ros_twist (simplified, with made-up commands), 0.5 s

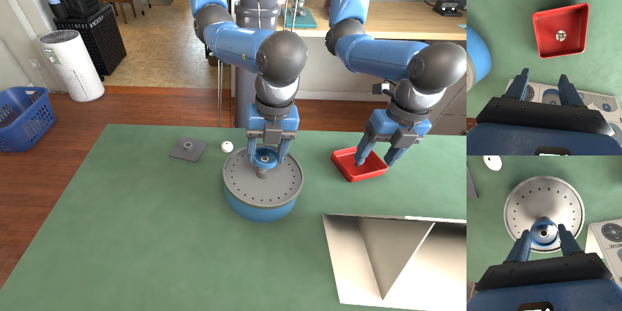R 553 15 139, 0 0 -100, 0 100 0, 55. L 529 273 119, 0 -1 -100, 1 100 -1, 60. Base. Camera 915 -42 524, -68 -3 -73, -5 100 1

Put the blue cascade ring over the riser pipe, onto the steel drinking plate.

right_twist: {linear: {x: 0.000, y: -0.001, z: -0.034}, angular: {x: 0.00, y: 0.00, z: 0.00}}
right_gripper: {position: 0.045}
left_twist: {linear: {x: 0.000, y: 0.000, z: 0.000}, angular: {x: 0.00, y: 0.00, z: 0.00}}
left_gripper: {position: 0.060}
cmd_vel: {linear: {x: 0.000, y: 0.000}, angular: {z: 0.000}}
